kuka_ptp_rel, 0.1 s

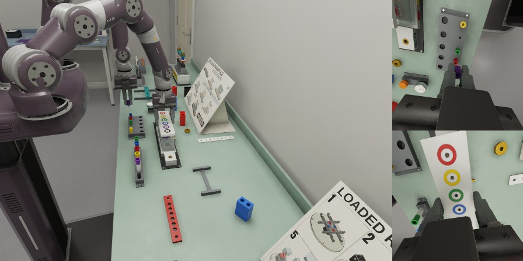R joints -30 54 10 91 -1 25 -53, 437 26 914, 0 -1 -100, 99 -10 0, 58. L joints 1 18 40 121 -4 1 -93, 302 192 947, 0 0 -100, -99 10 0, 13. Torso joints 814. Base. Camera 241 -871 1436, 30 79 -53, 94 -34 4

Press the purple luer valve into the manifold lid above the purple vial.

R: PTP_REL {A1 0.00, A2 0.36, A3 0.06, A4 -0.25, A5 -0.01, A6 -0.17, A7 0.00}
R: GRIP(47.4)
L: PTP_REL {A1 0.01, A2 -0.08, A3 0.11, A4 -0.07, A5 -0.09, A6 0.04, A7 0.08}
L: GRIP(0.0)
